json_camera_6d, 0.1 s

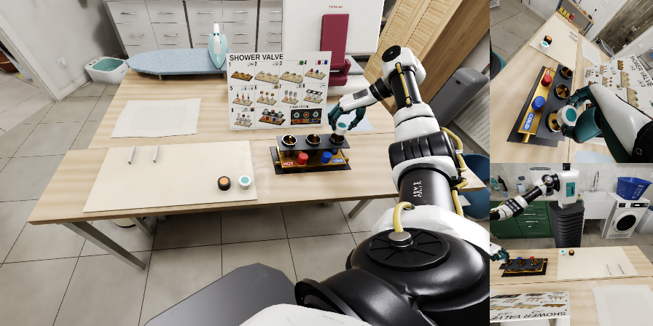R 340 -129 737, -2 63 78, -99 -14 8, 36, tips 15 21 124, 24 72 125, 6 72 125, -10 43 56, -22 42 51. Base. Camera 630, 2 -63 -78
{"arm": {"position": [0.340, -0.129, 0.737], "rotation": [-0.162, 0.767, -0.621, -0.986, -0.141, 0.084], "gripper": 0.036, "thumb": [0.015, 0.021, 0.124], "index": [0.024, 0.072, 0.125], "middle": [0.006, 0.072, 0.125], "ring": [-0.010, 0.043, 0.056], "little": [-0.022, 0.042, 0.051]}, "base": [0.000, 0.000, 0.000]}

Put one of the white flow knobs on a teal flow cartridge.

{"arm": {"position": [0.341, -0.129, 0.737], "rotation": [-0.164, 0.766, -0.621, -0.986, -0.138, 0.090], "gripper": 0.021, "thumb": [0.017, 0.050, 0.116], "index": [0.022, 0.056, 0.122], "middle": [0.006, 0.058, 0.120], "ring": [-0.010, 0.043, 0.056], "little": [-0.022, 0.042, 0.051]}, "base": [0.000, 0.000, 0.000]}
